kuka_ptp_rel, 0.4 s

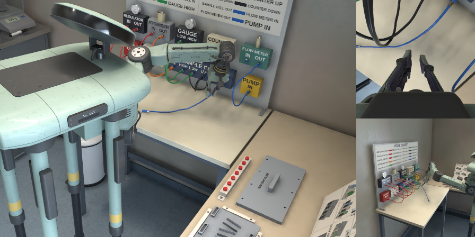R joints -44 109 81 90 -93 -107 -96, 776 36 137, 10 29 -95, 77 -62 -11, 20. Torso joints 616. Base. Camera -461 -924 984, 62 57 -54, 71 -70 8

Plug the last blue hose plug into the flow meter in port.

PTP_REL {A1 -8.37, A2 0.10, A3 -1.55, A4 10.42, A5 -3.66, A6 0.68, A7 -19.08}
